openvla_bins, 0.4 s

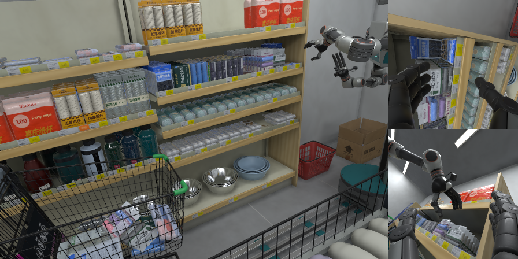R 1024 -489 1802, -67 -57 -48, 33 -80 50, 126, tips 0 -75 145, 23 74 147, 0 74 147, -23 74 147. L 829 -548 1783, -25 17 95, 32 94 -9, 79, tips 0 48 145, 23 -48 147, 0 -48 147, -23 -48 147. Base. Camera 1518, -10 -92 -38

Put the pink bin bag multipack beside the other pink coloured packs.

128 128 128 128 128 128 255 128 128 128 128 128 128 128 128 128 128 128 128 93 157 115 120 96 84 226 128 136 128 128 121 128 128 122 128 128 122 128 128 128 128
